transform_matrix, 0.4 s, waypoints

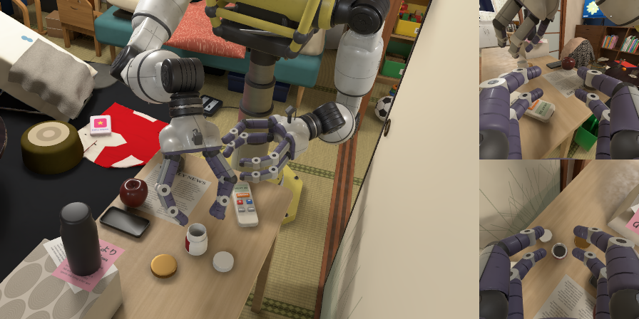R 893 207 146, 47 43 -77, 68 -73 0, 65, tips 29 -45 235, 29 45 235, -29 45 235, -29 -45 235. L 613 182 109, 82 -56 -14, -56 -83 2, 80, tips 29 53 234, 29 -53 235, -29 -53 235, -29 53 235. Camera 1573 559 986, -71 -27 -65, -43 90 9
right matrix: 0.561 0.681 0.470 0.893 0.526 -0.732 0.433 0.207 0.639 0.004 -0.769 0.146; gripper: 0.065; thumb: 0.029 -0.045 0.235; index: 0.029 0.045 0.235; middle: -0.029 0.045 0.235; ring: -0.029 -0.045 0.235
left matrix: 0.132 -0.561 0.817 0.613 -0.060 -0.827 -0.558 0.182 0.989 0.025 -0.143 0.109; gripper: 0.080; thumb: 0.029 0.053 0.234; index: 0.029 -0.053 0.235; middle: -0.029 -0.053 0.235; ring: -0.029 0.053 0.235

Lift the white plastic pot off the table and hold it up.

right matrix: 0.560 0.682 0.471 0.896 0.524 -0.731 0.437 0.208 0.642 0.002 -0.767 0.135
left matrix: 0.132 -0.560 0.818 0.613 -0.061 -0.828 -0.557 0.183 0.989 0.023 -0.144 0.110; thumb: 0.029 0.052 0.234
